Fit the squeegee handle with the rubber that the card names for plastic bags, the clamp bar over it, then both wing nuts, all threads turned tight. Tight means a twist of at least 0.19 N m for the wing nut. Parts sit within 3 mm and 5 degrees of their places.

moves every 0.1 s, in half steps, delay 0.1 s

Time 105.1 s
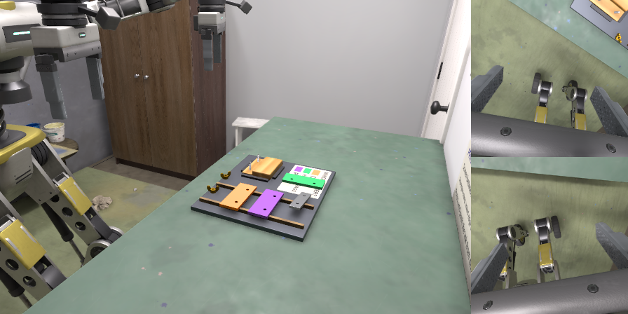C524 R433544394500600500487500401110e391500336 L484541483500600500487500401110e440499539

hold
B505500494
B518500479
B534499462
L506504495 B543498452
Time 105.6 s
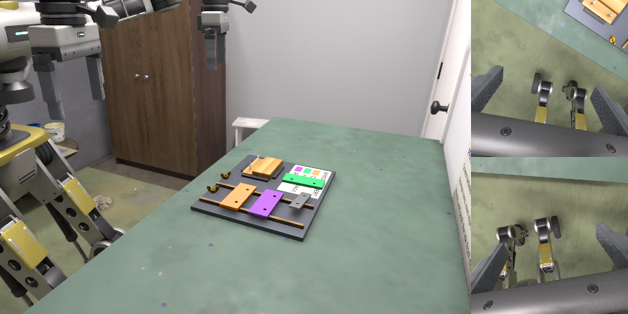C524 R434544391500600499483499401110e391500335 L489541477500600500483500402110e445499536

R502502496 B542498453
R498500498 B531499465
B514500483
R498498504 L496498504
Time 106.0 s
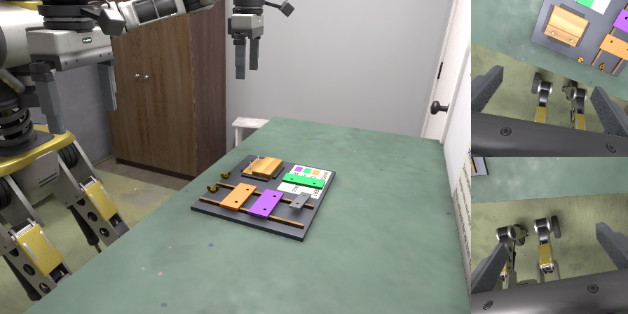C524 R442544378500600500471500404110e391500328 L507541457500600500471500404110e471499520

B498500500
B501500499
B503500496
L502500500 B505500495
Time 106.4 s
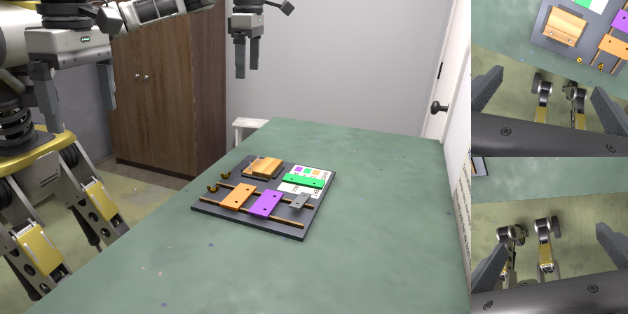C524 R441544378500600500471500404110e391500327 L506541457500600500471500404110e472499519

B505500494
B506500493
B507500492
B508500492
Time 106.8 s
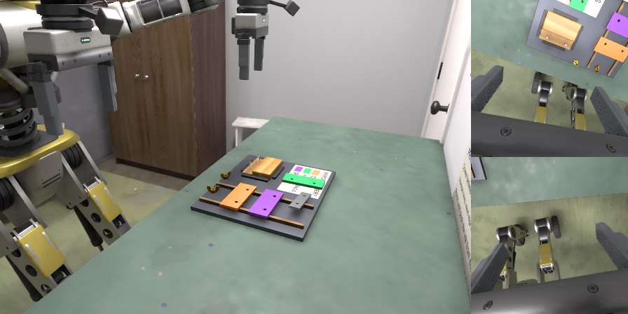C524 R442544376500600500469500405110e391500326 L508541454500600500469500405110e475499517

B508500491
B509500490
B510499489
B510499489
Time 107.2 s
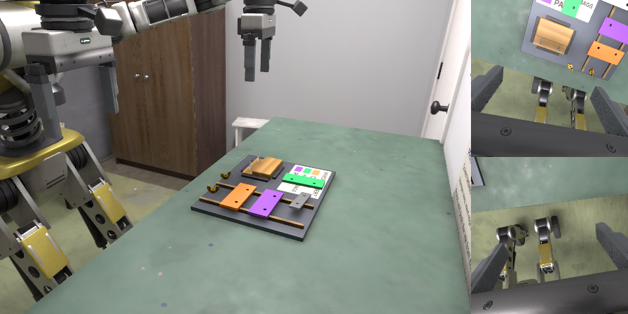C524 R443544373500600500466500406110e391500325 L512541449500600500466500406110e480499513

B510500488
B510500488
B511500488
B511500488
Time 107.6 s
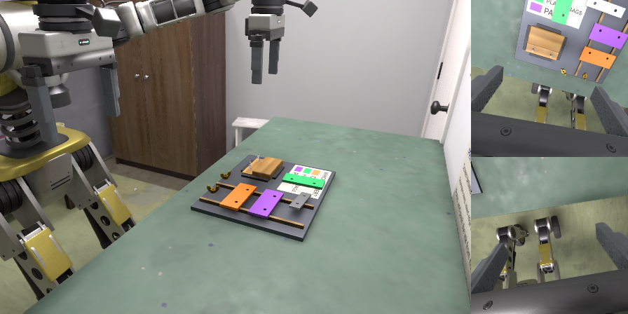C524 R444544369500600500463500407110e390500323 L516541442500600500463500407110e486499508

B511500487
B511500487
B511500487
B511500488
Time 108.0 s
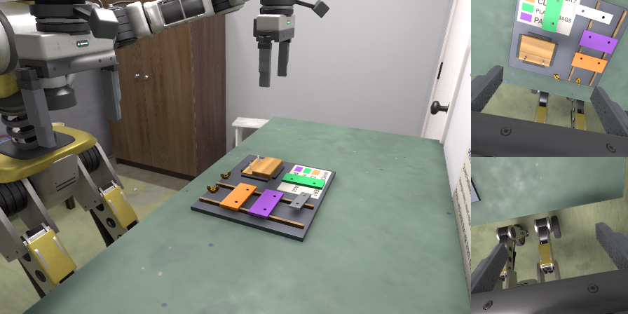C524 R446544365500600500460500409110e390500321 L520541436500600500459500409110e493499502

B510500488
B510500488
B510500489
B509500490
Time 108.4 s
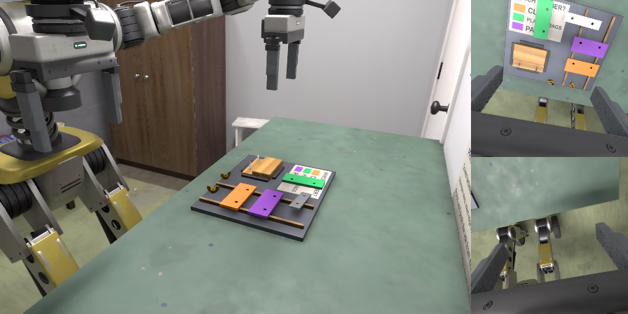C524 R447544361500600500456500410110e389500319 L523541429500600500456500410110e499499497

B508500490
B508500490
B508500491
B507500493
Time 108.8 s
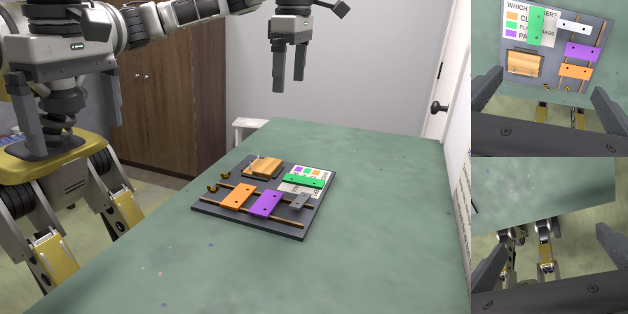C524 R447544358500600500454500411110e389500318 L526541424500600500454500411110e503499492

B506500494
B505500495
B504500495
B503500496
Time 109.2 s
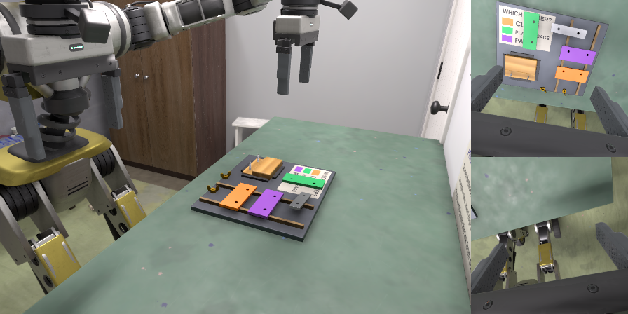C524 R448544356500600500452500412110e389500317 L528541420500600500452500412110e507499488

hold
B501500499
hold
hold
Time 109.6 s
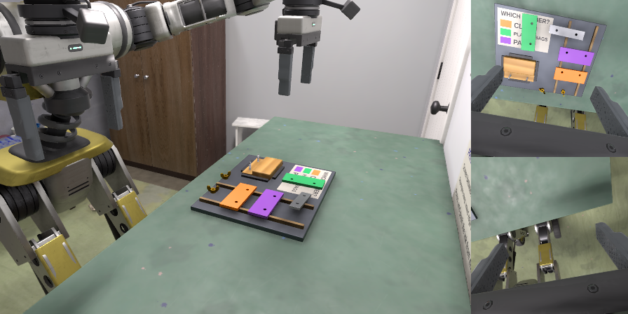C524 R448544355500600500452500412110e389500316 L528541419500600500451500413110e508499487

hold
hold
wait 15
L502506502500490500460
L502514504500476500460
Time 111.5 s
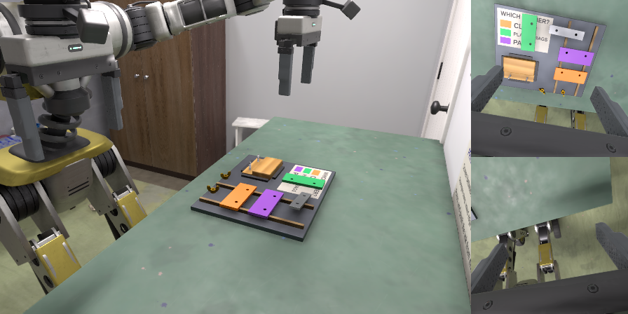C524 R448544355500600500452500412110e389500316 L528541419500600500454500411105e508499487

L507530507500448500460
L509542509500420500477
L511552511500404500500
L511556513500396500500
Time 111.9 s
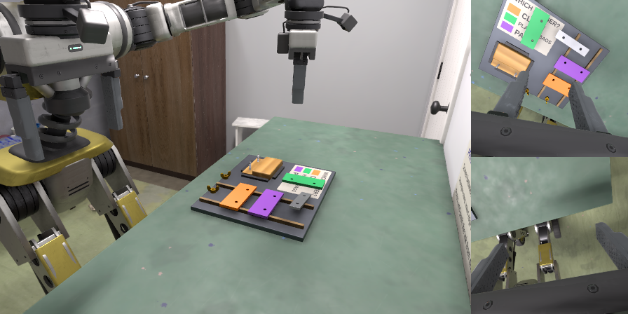C524 R448544355500600500452500412110e389500316 L530550421500600500504500400051e509502489

L512558515500392500500e502514516
L512558515500392500500e501510512
L513558513500394500500
L513558513500392500500
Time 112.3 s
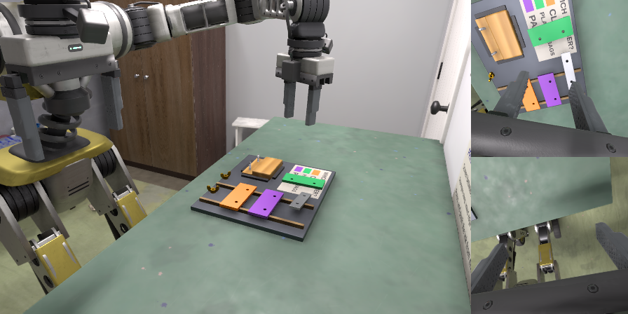C524 R448544355500600500452500412110e389500316 L532561423500600500566500425051e509504491

L514558515500392500500
L512558515500392498500
L511558513500392498500
L511558513500392500500
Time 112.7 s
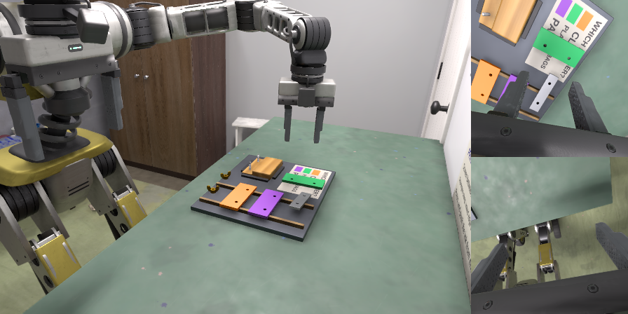C524 R448544355500600500452500412110e389500316 L535573426500600500600500494051e509509493

L514558515500392500500
L513556513500394500500e500514502
L511554513500398500500
L511548511500408498500
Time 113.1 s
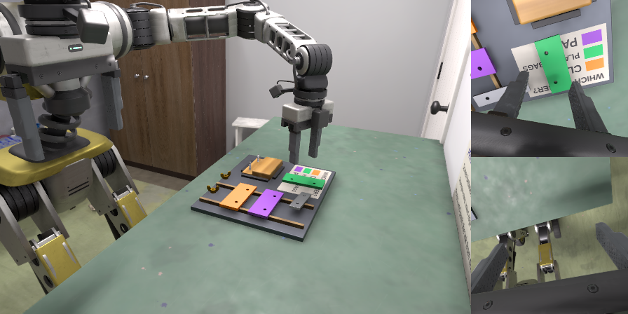C524 R448544355500600500452500412110e389500316 L538585429500600500575500566051e510513494

L507536509500434498500
L504520504500462500500
L502508502500484500500
L500502500
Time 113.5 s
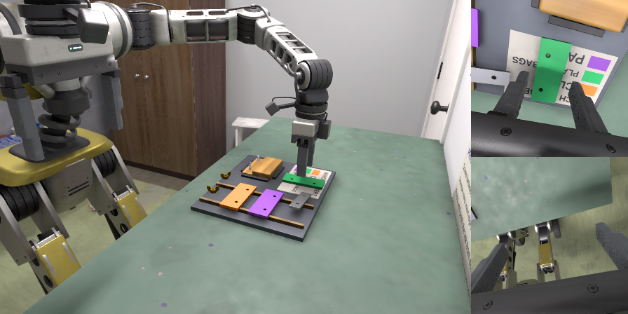C524 R448544355500600500452500412110e389500316 L539592431500600500541500591051e510516493

hold
hold
L500512500
L500524500
L500530500
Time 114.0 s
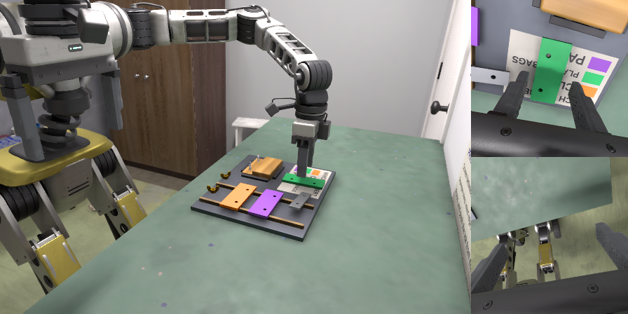C524 R448544355500600500452500412110e389500316 L539593431500600500541500591051e510517493

L500526500
L498520500
L500512498
hold
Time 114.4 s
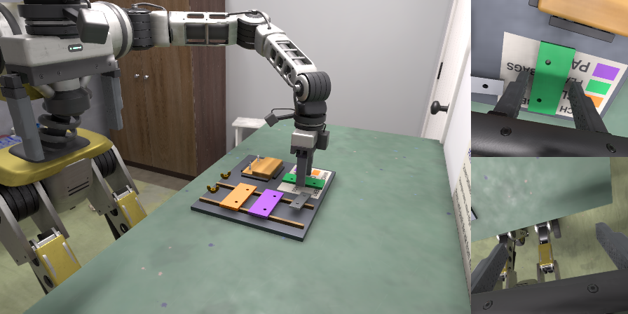C524 R448544355500600500452500412110e389500316 L539598431500600500541500591051e510519492

hold
L500500500500500500485
hold
hold
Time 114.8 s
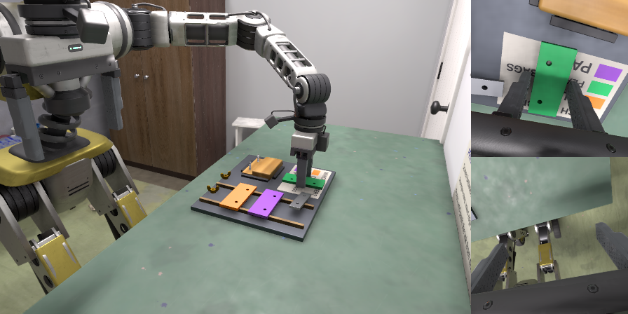C524 R448544355500600500452500412110e389500316 L539599431500600500541500591038e510520492

hold
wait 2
L500486500
L500470502500498500500
L498452502500494500500
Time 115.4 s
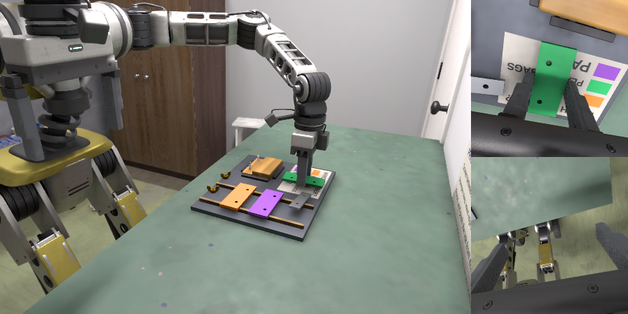C524 R448544355500600500452500412110e389500316 L539597431500600500541500591038e510519492

L492446505500488500500
L479460512500462500500
L466484522500434500500
L455498531500412500500e492484539
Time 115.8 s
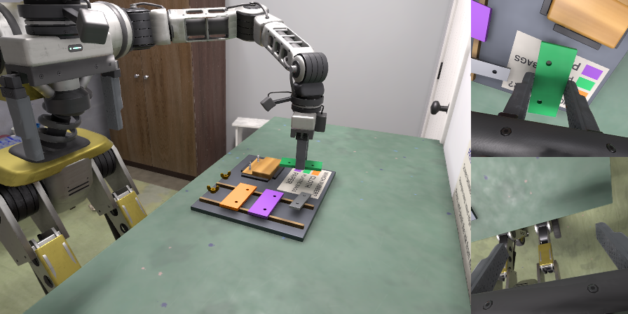C524 R448544355500600500452500412110e389500316 L536588433500600500522500598038e510515496

L447500534500400500500
L445500534500396500500
L445502536500394502500
L449504534500398502500
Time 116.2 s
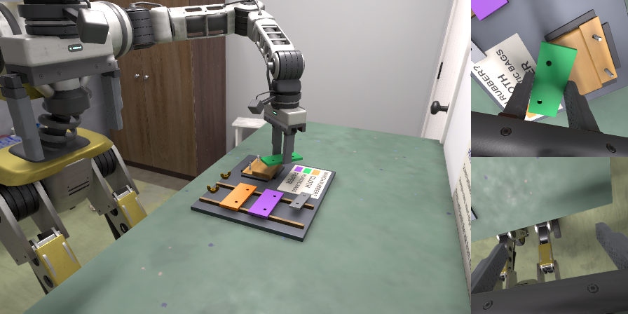C524 R448544355500600500452500412110e389500316 L524588441500600500444500583038e507512508

L453508531500408500500e487496533
L466508522500434500500
L479506512500462500500
L492502505500484502500
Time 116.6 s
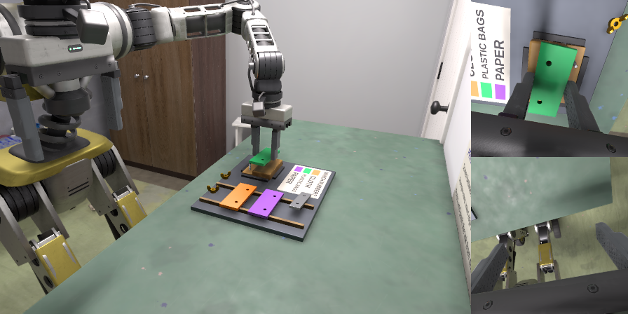C524 R448544355500600500452500413110e389500316 L517590445500600500412500548038e505512513

hold
hold
hold
L481500510
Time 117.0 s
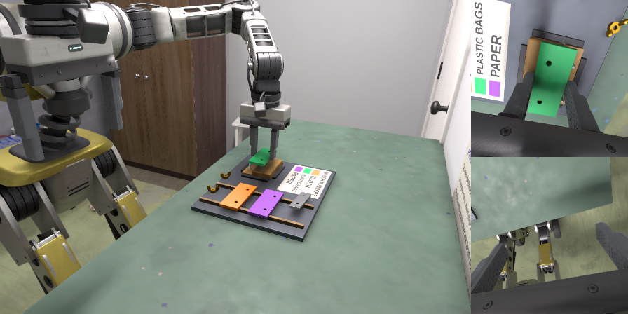C524 R448544355500600500452500412110e389500316 L516590446500600500410500544038e505512513

L464502522
L464502524
L477504514
L489506507
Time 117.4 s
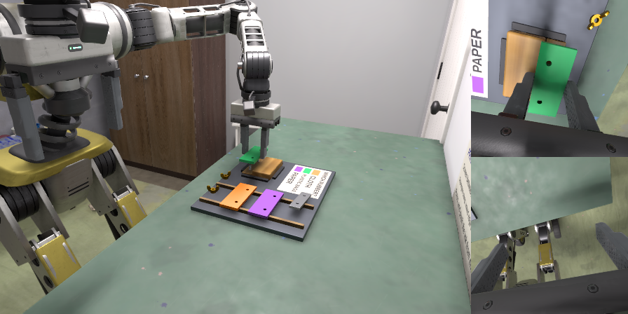C524 R448544355500600500452500412110e389500316 L510590449500600500410500544038e503513517

L496508502
L500508502
L500510500
L500514500
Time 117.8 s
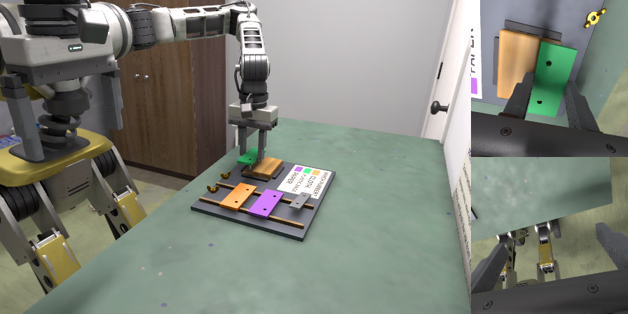C524 R448544355500600500452500412110e389500316 L509592450500600500410500544038e503513518

L500516500
L500514500
L500508500
L500504500
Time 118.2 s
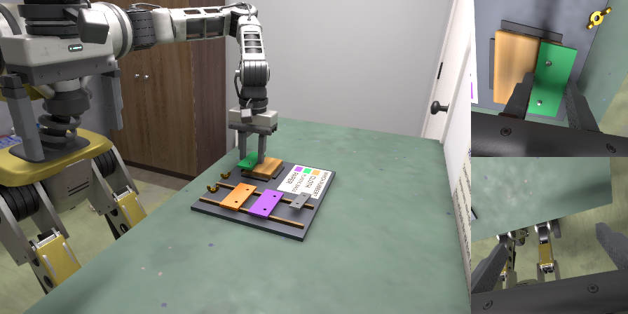C524 R448544355500600500452500412110e389500316 L509595450500600500410500544038e503515517

hold
hold
L500500500500500500508
hold
hold
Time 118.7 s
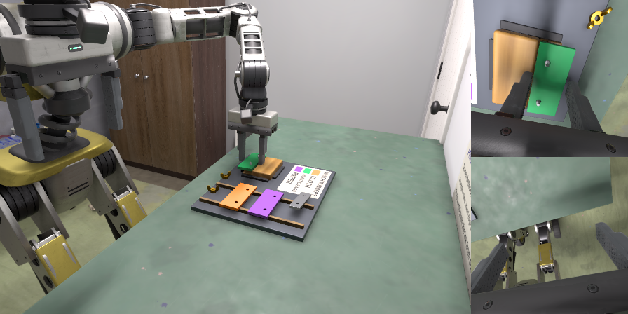C524 R448544355500600500452500412110e389500316 L509595450500600500410500544046e503515517

hold
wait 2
L500492500
L500482498
L503472492
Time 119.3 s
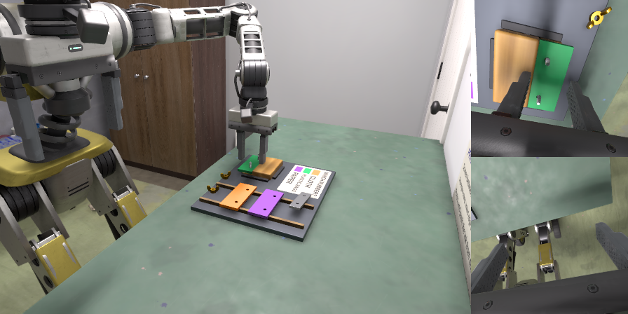C524 R448544355500600500452500412110e389500316 L509594450500600500410500544046e503515517

L510470481498500500500
L531480447494500503500
L551492410490500505488e528492427
L566500382489500507500
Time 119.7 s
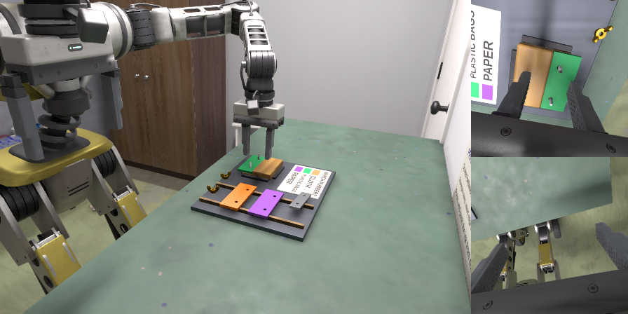C524 R448544355500600500452500412110e389500316 L514589442498600497410500544046e504513514

L573502372486500505500
L571508372485502506500
L564510383486502505500
L546510417490500503500
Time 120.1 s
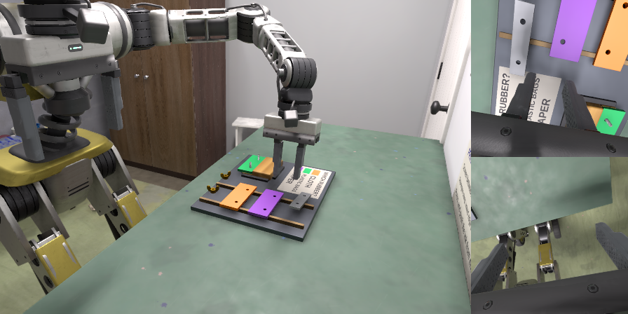C524 R448544355500600500452500412110e389500316 L528590416493599488411499545034e510515492

L527506453494500501500
L512504483496500500500
L504502496
hold
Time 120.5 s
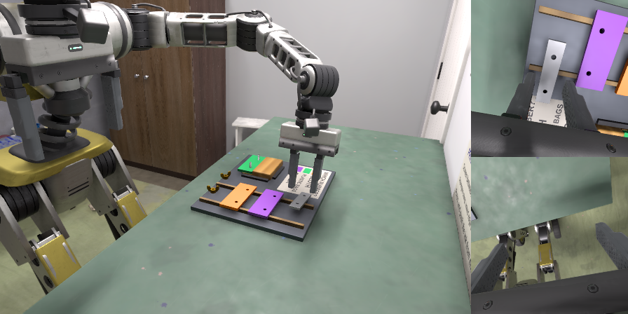C524 R448544355500600500452500412110e389500316 L533591407491598484411499545034e510519480

hold
L500510500
L500522498
L498528496
L498524496
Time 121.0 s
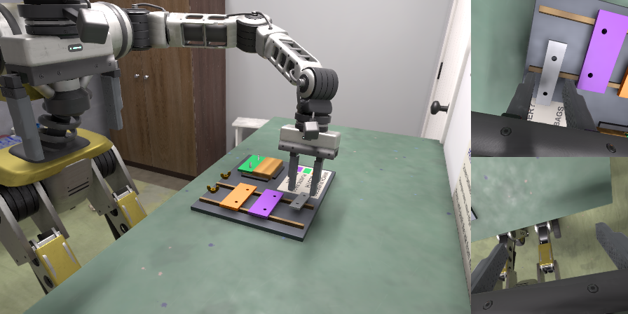C524 R448544355500600500452500412110e389500316 L533593406492598484411500545034e510521479

L500516498
L500512500
hold
hold
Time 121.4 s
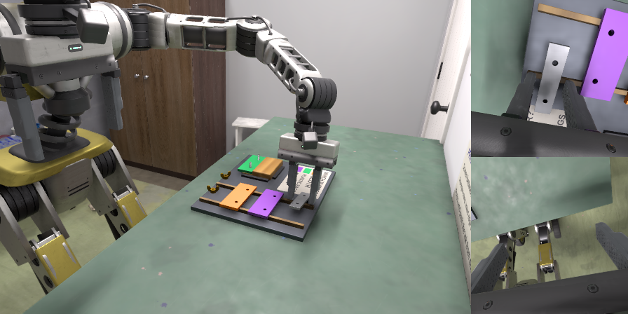C524 R448544355500600500452500412110e389500316 L533597406492598484411500545034e510523478

L500498498500500500465
hold
hold
L500500500
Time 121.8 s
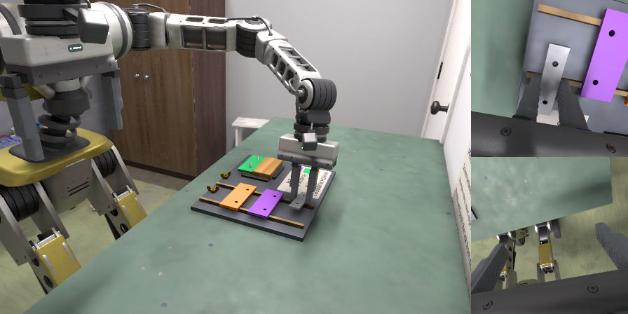C524 R448544355500600500452500412110e389500316 L533597406492598484411500545021e510523478

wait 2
L500486500
L498472502
L494460515502500498500
L485458532504500498500
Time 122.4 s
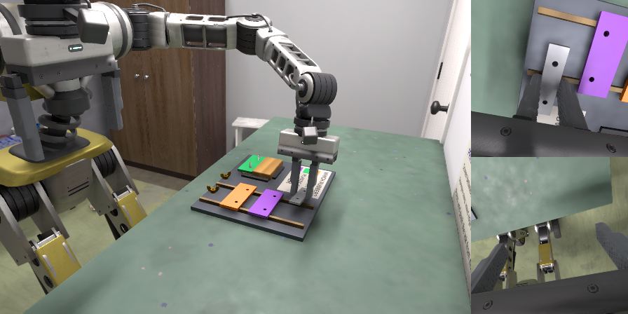C524 R448544355500600500452500412110e389500316 L533593406492598484411500545021e510521479

L470470563508498497500
L455488589512498497500
L449500604512500495500e491474587
L447502608514500495500
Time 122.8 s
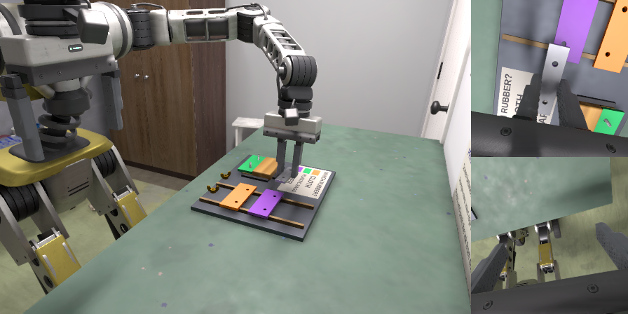C524 R448544355500600500452500412110e389500316 L526588421495599490410500544021e510515491

L447506606514500495500
L452510596512500495500
L467508568508500497500
L480506538506498499500
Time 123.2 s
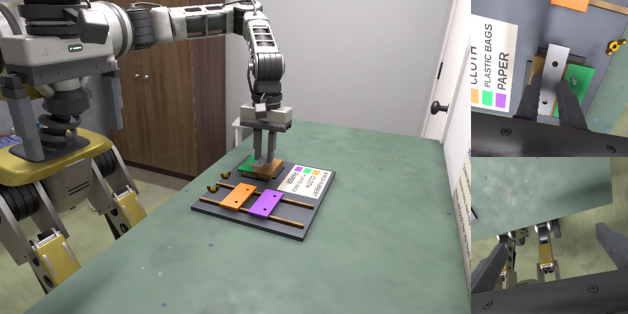C524 R448544355500600500452500412110e389500316 L515590443500600498410501544021e505512512

hold
hold
L500500500
hold
L498500502
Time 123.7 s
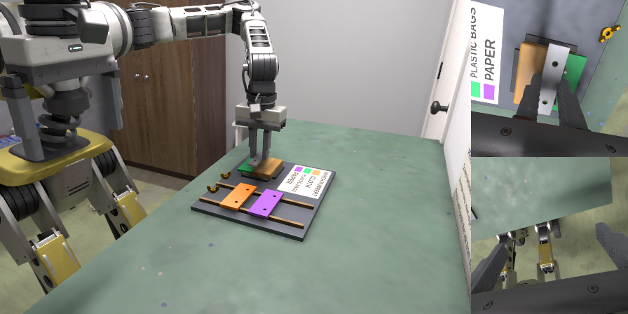C524 R448544355500600500452500413110e389500316 L514590445500600500410500543021e505512513

L493500513500502500500
L488500523
L488502521
L492502515
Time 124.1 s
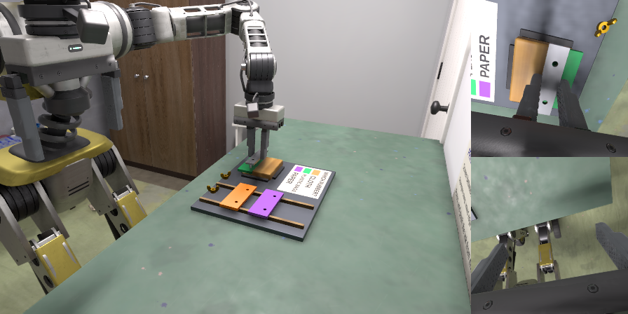C524 R448544355500600500452500412110e389500316 L512590447500600500410500544021e504513515

L497504508
L500506502
L500510500
L500510500
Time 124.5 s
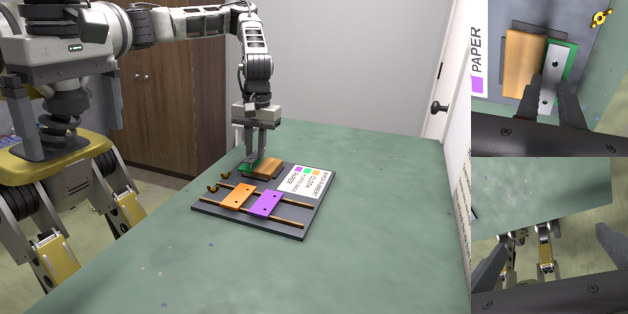C524 R448544355500600500452500412110e389500316 L511591449500600500410500544021e503513517

L500512500
L500514500
L500512500
L500508500
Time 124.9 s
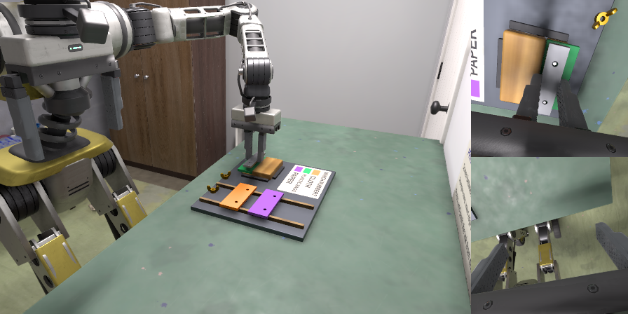C524 R448544355500600500452500412110e389500316 L511594449500600500410500544021e503514517

hold
hold
hold
L500500500500500500510
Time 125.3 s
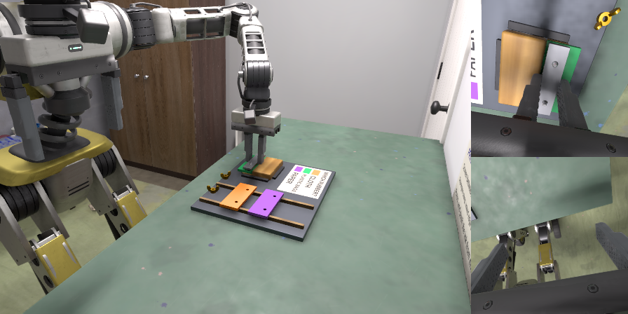C524 R448544355500600500452500412110e389500316 L511595449500600500410500544021e503515517

L500500500500500500508
hold
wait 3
L500492500
L498482500e498484502
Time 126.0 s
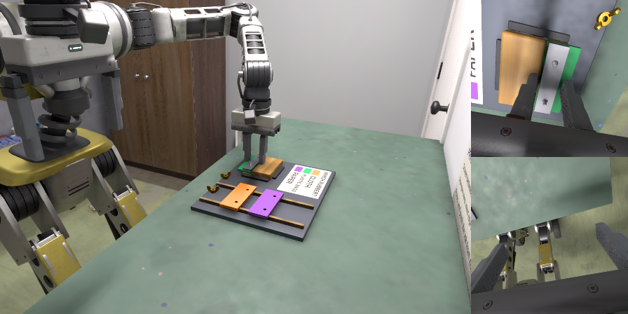C524 R448544355500600500452500412110e389500316 L511595449500600500410500544029e503515517

L496472496500502500500e498482502
L489470489500508500500
L467480473500522500500
L445496457500536500496
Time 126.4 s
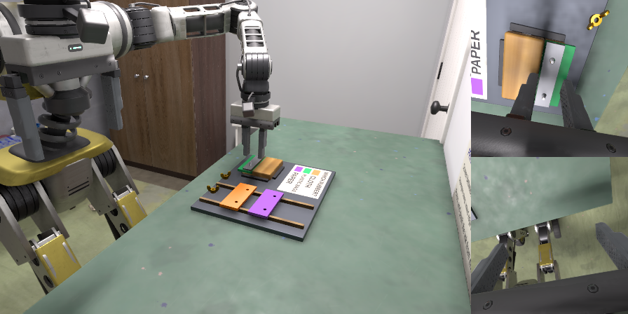C524 R448544355500600500452500412110e389500316 L510590449500600500411500546029e503512517

L432508447500544500500
L430514447500544500500
L448514461500532500500
L469510477500518500500e508498465
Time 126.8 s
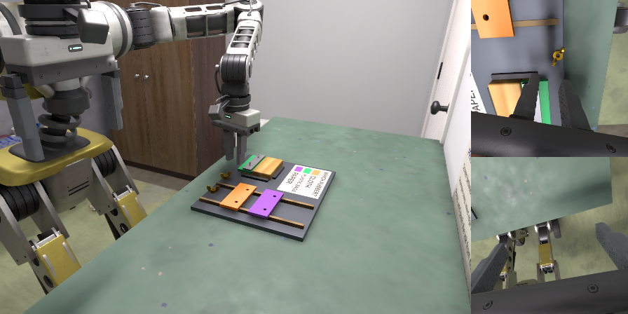C524 R448544355500600500452500413110e389500316 L497591438500600500428500570025e507512506

L489504489498508500500
hold
L500500502
hold
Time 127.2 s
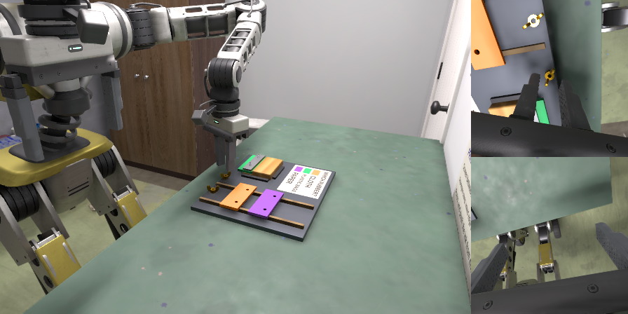C524 R448544355500600500452500412110e389500316 L493592435500600500435500576025e508512501

L500502500
L500512500500504500500
L500524500500508500500
L500530500
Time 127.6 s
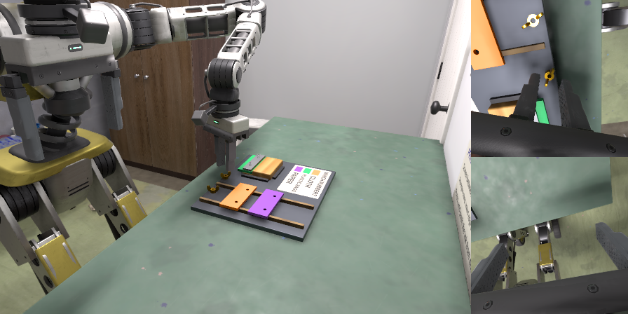C524 R448544355500600500452500412110e389500316 L493593435500600500435500576025e508512501

L500526500
L500520502
L500512500
hold
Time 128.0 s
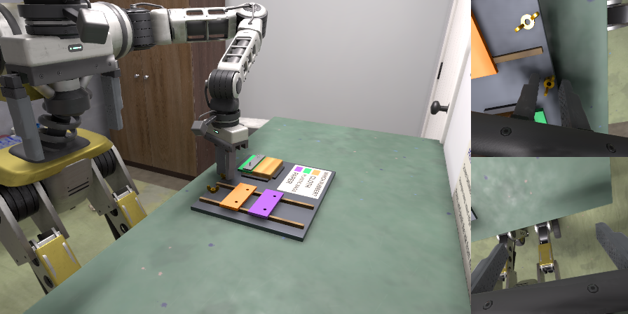C524 R448544355500600500452500412110e389500316 L493599436500600500437500578025e509516500

hold
L500500500500500500475
hold
hold
